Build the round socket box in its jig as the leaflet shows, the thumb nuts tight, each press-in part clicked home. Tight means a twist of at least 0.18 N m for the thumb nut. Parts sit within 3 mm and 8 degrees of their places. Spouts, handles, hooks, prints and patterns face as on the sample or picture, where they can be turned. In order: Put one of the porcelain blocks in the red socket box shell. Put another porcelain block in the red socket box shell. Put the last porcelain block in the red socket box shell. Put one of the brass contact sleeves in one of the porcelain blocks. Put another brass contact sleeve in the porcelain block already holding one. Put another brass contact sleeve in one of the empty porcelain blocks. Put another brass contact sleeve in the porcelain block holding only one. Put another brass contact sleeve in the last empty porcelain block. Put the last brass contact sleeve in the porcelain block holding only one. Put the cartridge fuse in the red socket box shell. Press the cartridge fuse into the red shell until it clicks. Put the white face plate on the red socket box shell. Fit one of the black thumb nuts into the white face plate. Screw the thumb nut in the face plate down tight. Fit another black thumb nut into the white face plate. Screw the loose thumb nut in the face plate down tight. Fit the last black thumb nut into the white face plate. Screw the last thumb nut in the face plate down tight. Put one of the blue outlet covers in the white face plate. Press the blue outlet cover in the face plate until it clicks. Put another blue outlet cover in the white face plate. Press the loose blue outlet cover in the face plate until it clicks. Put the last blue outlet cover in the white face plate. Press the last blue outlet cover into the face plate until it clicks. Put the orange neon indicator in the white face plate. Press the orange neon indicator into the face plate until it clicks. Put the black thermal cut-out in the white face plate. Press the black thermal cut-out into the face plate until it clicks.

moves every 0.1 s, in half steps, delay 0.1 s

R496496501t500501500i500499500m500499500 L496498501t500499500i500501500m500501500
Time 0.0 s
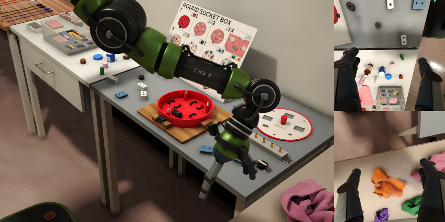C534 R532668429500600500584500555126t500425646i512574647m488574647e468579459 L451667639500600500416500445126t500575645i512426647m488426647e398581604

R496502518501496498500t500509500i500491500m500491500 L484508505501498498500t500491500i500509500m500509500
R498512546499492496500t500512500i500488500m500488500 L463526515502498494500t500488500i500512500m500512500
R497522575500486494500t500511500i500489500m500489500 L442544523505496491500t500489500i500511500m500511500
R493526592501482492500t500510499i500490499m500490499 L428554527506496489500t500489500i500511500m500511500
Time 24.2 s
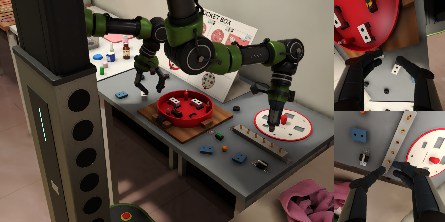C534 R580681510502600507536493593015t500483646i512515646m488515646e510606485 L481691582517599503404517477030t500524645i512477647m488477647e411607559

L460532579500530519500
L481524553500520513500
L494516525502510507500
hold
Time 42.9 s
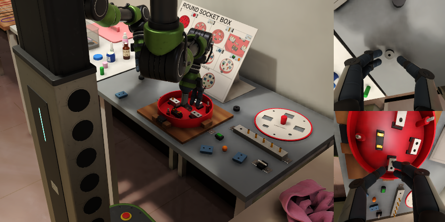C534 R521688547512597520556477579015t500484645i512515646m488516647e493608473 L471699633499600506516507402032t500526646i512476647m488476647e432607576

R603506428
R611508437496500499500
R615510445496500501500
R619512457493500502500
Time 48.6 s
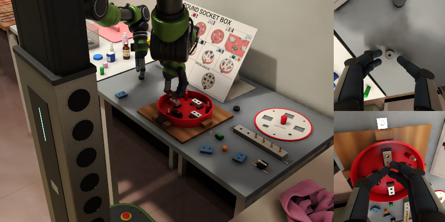C534 R506690571511599509577485563000t500492645i512509647m488504645e498606496 L471699633499600506516507402032t500526646i512476647m488476647e432607576

hold
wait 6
R499502497
R499504497
R501504498
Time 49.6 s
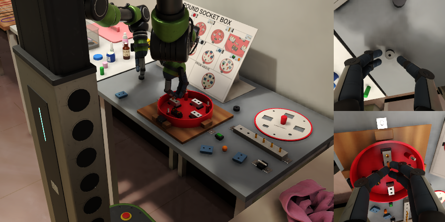C534 R507690571511599510577485563000t500492645i512509647m488504645e498606496 L471699633499600506516507402032t500526646i512476647m488476647e432607576

R501506498
R501508498
R499510497
R499508497
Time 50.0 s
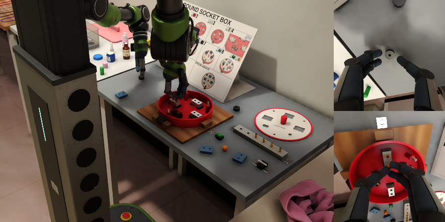C534 R507692571511599510577485563000t500492645i512509647m488504645e498606497 L471699633499600506516507402032t500526646i512476647m488476647e432607576

hold
hold
hold
R499502497
R501504498t500502499i500495498m500499500
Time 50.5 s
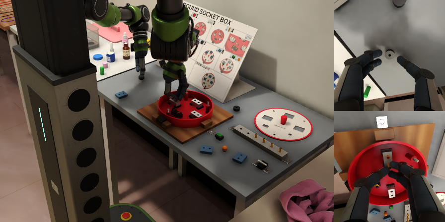C534 R507693571511599510577485563000t500492645i512509647m488504645e499606497 L471699633499600506516507402032t500526646i512476647m488476647e432607576

R501504498t500501500i500498499
Rt500499500i500501500m500501500
Rt500498500i500502500m500503500
Rt500497500i500504500m500504500
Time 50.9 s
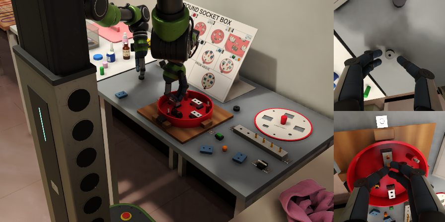C534 R507694571511599510577485563000t500491645i512510647m488504645e499606498 L471699633499600506516507402032t500526646i512476647m488476647e432607576

Rt500496500i500504500m500505500
Rt500495500i500504500m500507501
Ri500502500m500506501
Rm500505501
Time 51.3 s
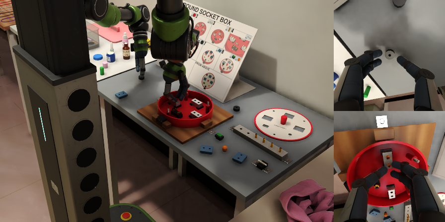C534 R507694571511599510577485563009t500486645i512514647m488510646e499606498 L471699633499600506516507402032t500526646i512476647m488476647e432607576

hold
R499496497
R499486497
R504476495501498498500
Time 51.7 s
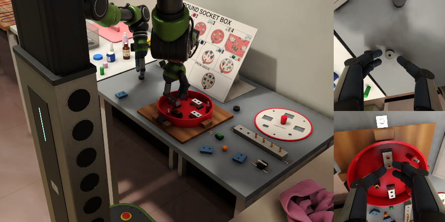C534 R507693571511599510577485563012t500485645i512514647m488513646e499606497 L471699633499600506516507402032t500526646i512476647m488476647e432607576

R528470478503492497500
R557472455506486494500t500498500i500501500m500502500
R580480435506482494500
R591488426506480494500
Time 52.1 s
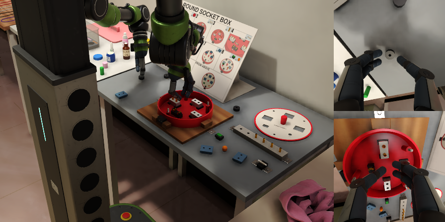C534 R513689567513598513572482566013t500484645i512515647m488514646e498607492 L471699633499600506516507402032t500526646i512476647m488476647e432607576

R596494424504480493500
R598496425504480493500
R600498425504478495500
R600502425503478497500
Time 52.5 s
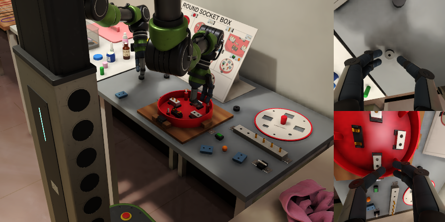C534 R530687553514597518563477574015t500483645i512515647m488515646e497608482 L471699633499600506516507402032t500526646i512476647m488476647e432607576

R600504425501478496500
R598506425499480497500
R600506425496480499500
R599508427494480500500
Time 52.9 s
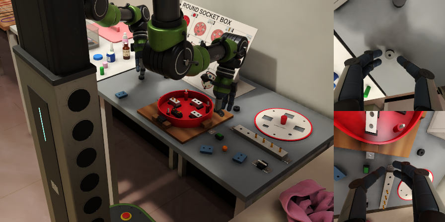C534 R548688540512597521552476582015t500483645i512515647m488515646e496608479 L471699633499600506516507402032t500526646i512476647m488476647e432607576

R599510427493480502500
R597514428491480501500
R585518437491478501500
R569522449489480501500
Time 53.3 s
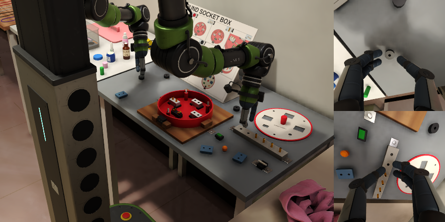C534 R566690527508598518542480589015t500483645i512515647m488515646e501608483 L471699633499600506516507402032t500526646i512476647m488476647e432607576

R544520468494486500500
R519514485
R506506496498498499500
hold
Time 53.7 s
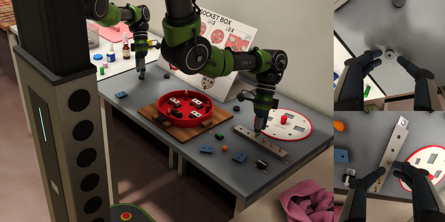C534 R573694521505599515534484592015t500483645i512515647m488515646e508607486 L471699633499600507516507402032t500526646i512476647m488476647e432607576

hold
hold
hold
R498498499
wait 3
